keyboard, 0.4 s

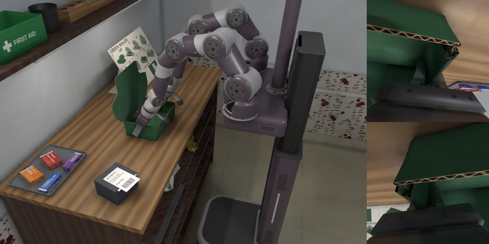R -142 884 1393, -43 87 23, -35 8 -94, 19. L -220 875 1168, -46 89 7, -28 -7 -96, 18. Base. Camera 908, 0 57 82, 100 1 0

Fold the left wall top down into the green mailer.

R> x1 L> d1 r1 s1 x10
